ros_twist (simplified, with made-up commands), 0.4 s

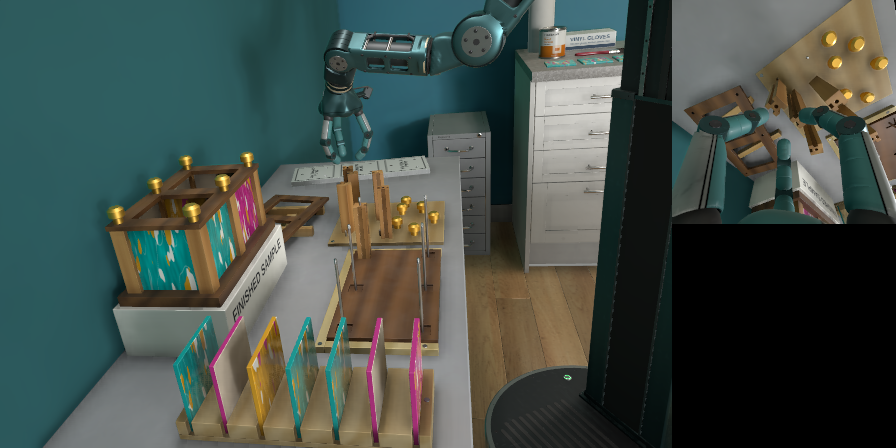R 432 -375 158, -1 1 -100, 10 99 0, 42, tips 0 -29 153, 25 15 152, -25 15 152. Base. Camera 853 766 525, -29 -87 -40, -93 36 -11

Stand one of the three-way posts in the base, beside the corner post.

twist: {linear: {x: -0.008, y: -0.023, z: -0.030}, angular: {x: 0.00, y: 0.00, z: -0.02}}
gripper: {position: 0.042}
thumb: {thumb_x: 0.000, thumb_y: 0.000, thumb_z: 0.000}
index: {index_x: 0.000, index_y: 0.000, index_z: 0.000}
middle: {middle_x: 0.000, middle_y: 0.000, middle_z: 0.000}
cmd_vel: {linear: {x: 0.000, y: 0.000}, angular: {z: 0.000}}
